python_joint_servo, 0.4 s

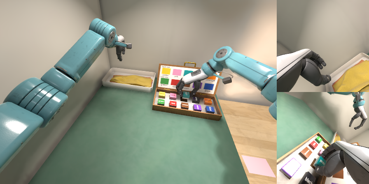R joints 93 29 -84 39 119 -75 -75, 642 -236 52, 1 0 -100, 19 98 0, 27, tips 15 26 124, 21 68 125, 4 68 125. L joints 88 2 -41 47 22 -61 25, 781 87 193, 33 -4 -94, -94 10 -33, 33, tips 15 -23 124, 21 -71 125, 4 -71 125. Torso joints 256. Base. Head 0 40. Camera 174 0 460, 76 0 -64, 0 -100 0
right.servo_j([1.620, 0.505, -1.459, 0.681, 2.083, -1.309, -1.311])
right.gripper.move(0.027)
right.move_thumb(0.015, 0.026, 0.124)
right.move_index(0.021, 0.068, 0.125)
right.move_middle(0.004, 0.068, 0.125)
left.servo_j([1.532, 0.033, -0.714, 0.814, 0.390, -1.066, 0.435])
left.gripper.move(0.033)
left.move_thumb(0.015, -0.023, 0.124)
left.move_index(0.021, -0.071, 0.125)
left.move_middle(0.004, -0.071, 0.125)
torso.move(0.256)
base.move(0.000, 0.000, 0.000)
head.move(0.001, 0.701)

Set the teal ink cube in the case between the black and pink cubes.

right.servo_j([1.611, 0.497, -1.459, 0.674, 2.082, -1.309, -1.312])
right.gripper.move(0.013)
right.move_thumb(0.016, 0.038, 0.121)
right.move_index(0.021, 0.060, 0.123)
right.move_middle(0.005, 0.062, 0.124)
head.move(0.003, 0.701)
